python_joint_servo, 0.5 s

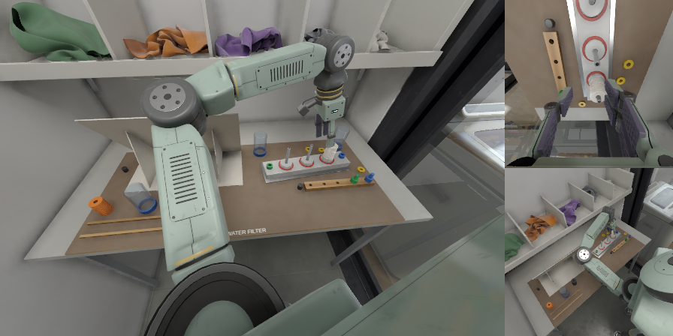R joints -2 113 81 92 62 83 -165, 546 -442 968, -8 -25 -96, 95 -32 0, 50. Torso joints 577. Base. Head -24 47. Camera 229 -33 1306, 62 -28 -73, -41 -91 0
arm.servo_j([-0.033, 1.976, 1.409, 1.604, 1.089, 1.448, -2.878])
arm.gripper.move(0.050)
torso.move(0.577)
base.move(0.000, 0.000, 0.000)
head.move(-0.421, 0.821)

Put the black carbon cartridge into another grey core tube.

arm.servo_j([-0.368, 1.971, 1.280, 1.908, 1.042, 1.501, -2.877])
arm.gripper.move(0.053)
torso.move(0.578)
